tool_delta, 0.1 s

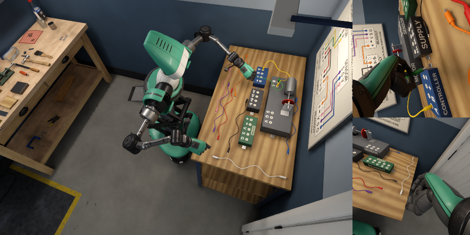R 16 1116 456, 13 94 33, 90 3 -43, 9, tips 17 30 106, 18 64 108, 6 43 74, -10 40 66, -22 39 59. L 428 1241 1021, 75 64 17, -20 -2 98, 0, tips 18 -38 106, 19 -52 108, 7 -45 63, -10 -43 56, -22 -41 51. Base. Camera 1347, -10 86 50, 99 11 0

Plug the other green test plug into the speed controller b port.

R500500500500500500501t500499500i499500500m500500500r500500500l501500499 L472529519499480500500t501495498i501504498m500500500r500500500l501500501 B500500500
